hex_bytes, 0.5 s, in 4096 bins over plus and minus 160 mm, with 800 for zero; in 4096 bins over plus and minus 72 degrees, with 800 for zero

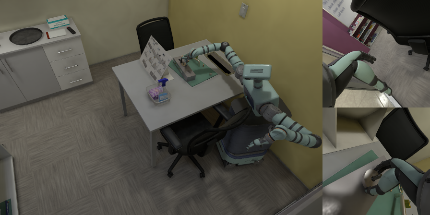R 253 1356 1765, 0 100 -1, -62 1 78, 49, tips 12 8 105, 20 70 105, 5 70 105. L 650 1265 762, 0 100 0, 99 0 16, 81, tips 13 10 103, 18 -89 104, 3 -89 105. Base. Camera 1440, 2 75 66, 100 -2 0

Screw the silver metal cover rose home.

8047FF8037FF808DCE92D8008008008008008008008008007FD7FC803800800800000800800800800800800800800800800800800
